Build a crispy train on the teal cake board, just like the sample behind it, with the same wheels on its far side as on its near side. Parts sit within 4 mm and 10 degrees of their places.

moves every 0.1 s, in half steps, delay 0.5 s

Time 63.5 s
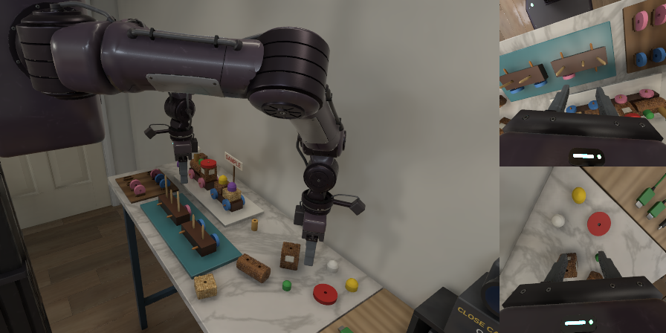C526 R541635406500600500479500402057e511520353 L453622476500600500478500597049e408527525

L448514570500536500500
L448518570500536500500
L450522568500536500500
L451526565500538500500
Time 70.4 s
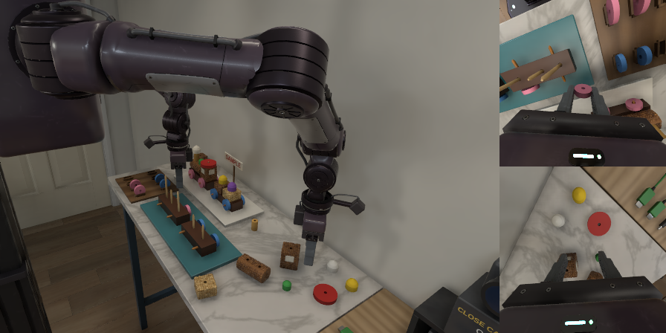C526 R541635406500600500479500402057e511520353 L448639491500600501476499597030e393537530

L497512499
L498504501500498500500
hold
hold
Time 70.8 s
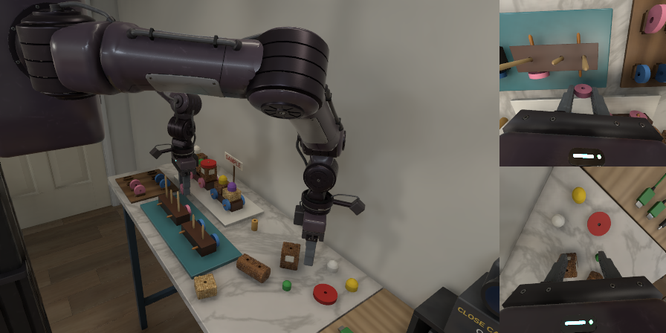C526 R541635406500600500479500402057e511520353 L452642486500600500450500586030e399541527

hold
hold
L496500501
hold
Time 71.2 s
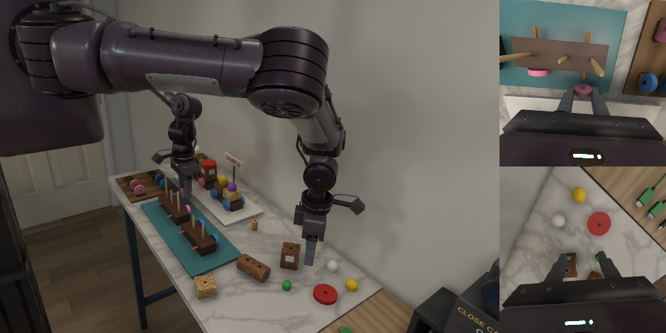C526 R541635406500600500479500402057e511520353 L452645486500600500443500582030e399543526

hold
L496498501
hold
L497500499
L495510497
L492518494
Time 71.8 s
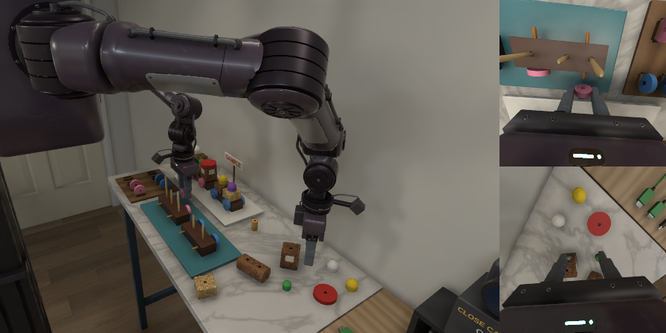C526 R541635406500600500479500402057e511520353 L452645486500600500443500582030e399543526

L487516491
L487508491
L485502492
L484500490
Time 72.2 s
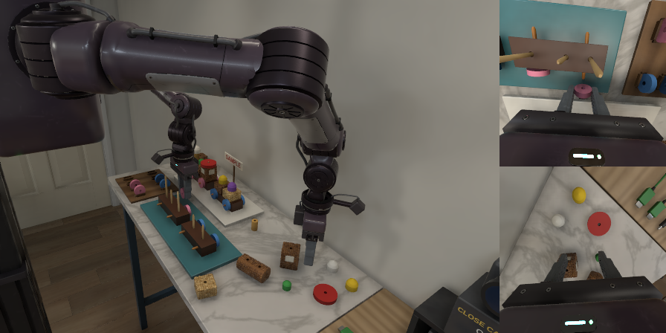C526 R541635406500600500479500402057e511520353 L452645486500600500443500582030e399543526

L484500490
L484498490
L490498495
hold
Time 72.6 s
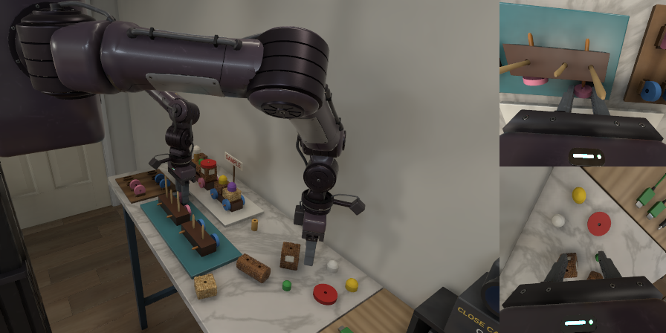C526 R541635406500600500479500402057e511520353 L450648484500600500443500582030e398545525

hold
L498500501498500501520
hold
hold
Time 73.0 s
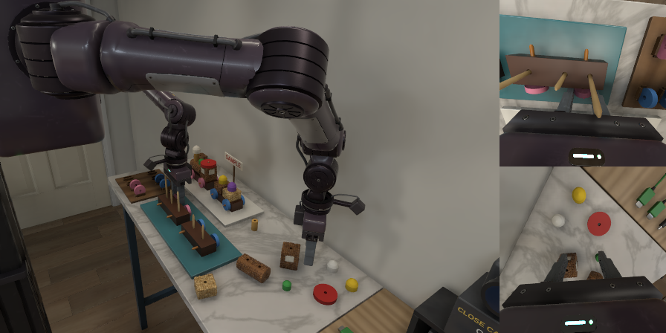C526 R541635406500600500479500402057e511520353 L447648482500600500443500582030e397545526

hold
hold
hold
hold
L497498499
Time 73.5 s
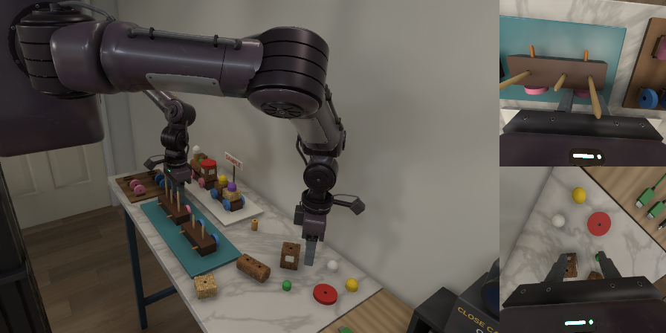C526 R541635406500600500479500402057e511520353 L447648482500600499443500582030e397546526

L497492499
L498478501
L501462502
L501450502501502502500e507472508
L499440503501510502500
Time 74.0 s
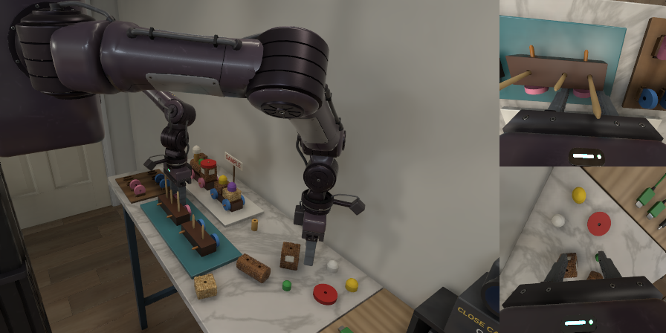C526 R541635406500600500479500402057e511520353 L447648482500600500443500582050e396546526

L497434505500522500500
L492434509500530500500
L488438514500534500500e495448512
L485448519500536500500e490446514
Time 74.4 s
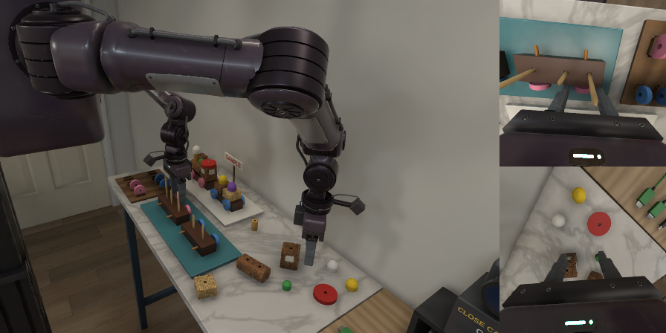C526 R541635406500600500479500402057e511520353 L447644482500600500443500582050e396544527

L482458524500536500500e476468511
L477470528500536500500
L475480533500536500500
L473492535500536500500
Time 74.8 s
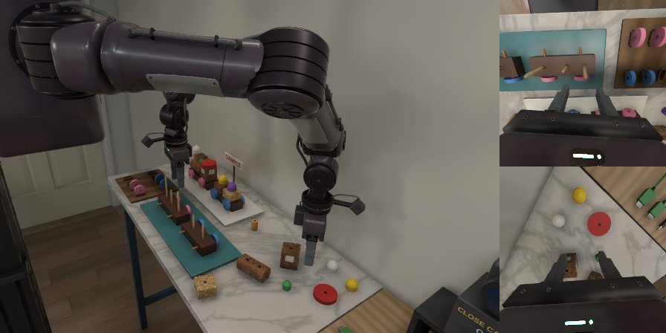C526 R541635406500600500479500402057e511520353 L447630483500600500455500590050e395536529

L471500536500536500500
L470506539500536500500
L470512539500536500500
L470518539500536500500
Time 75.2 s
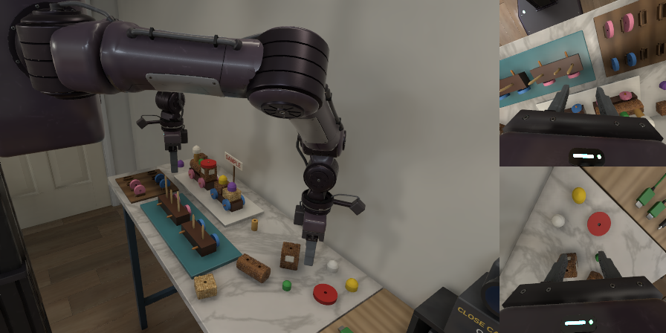C526 R541635406500600500479500402057e511520353 L443620489500600500482500598050e389528532

L469522541500536500500
L472526538500536500500
L471528536500538500500
L473528534500538500500
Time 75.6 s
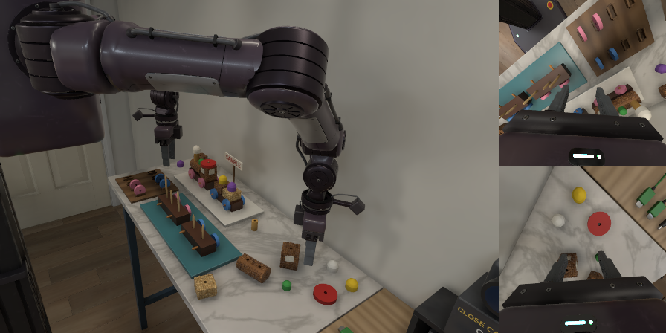C526 R541635406500600500479500402057e511520353 L438620497500600500510500600050e379526534

L476528530500536500500
L479528525500536500500
L484528522502536499500e498498501
L486524517502536499500
